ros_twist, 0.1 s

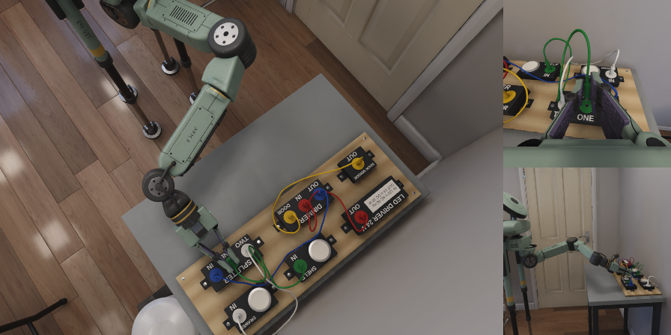R 936 -188 109, 90 10 -43, 11 -99 0, 11. Base. Camera 983 -157 1011, -21 16 -96, 60 80 0

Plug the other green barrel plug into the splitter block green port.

twist: {linear: {x: 0.013, y: 0.003, z: -0.047}, angular: {x: 0.01, y: -0.06, z: -0.02}}
gripper: {position: 0.000}
cmd_vel: {linear: {x: 0.000, y: 0.000}, angular: {z: 0.00}}
